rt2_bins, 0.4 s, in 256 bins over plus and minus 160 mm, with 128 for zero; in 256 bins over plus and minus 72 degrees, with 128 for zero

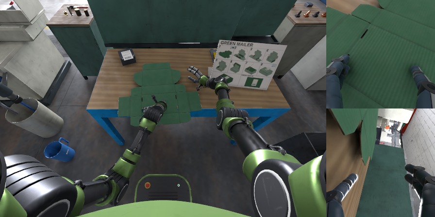R 827 -195 908, 64 77 2, -22 16 96, 100, tips 0 -59 145, 12 58 147, -12 58 147. L 596 57 842, 60 32 -74, 48 -88 2, 126, tips 0 74 145, 12 -72 146, -12 -73 146. Base. Head 0 58. Camera 102 -3 1597, 53 0 -85, 0 -100 0

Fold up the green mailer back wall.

0 141 173 126 124 129 129 53 128 128 128 128 128 128 128 128 128 127 128 129 128 116 128 0 128 127 128 128 128 128 128 128 128 128 128 128 128 128
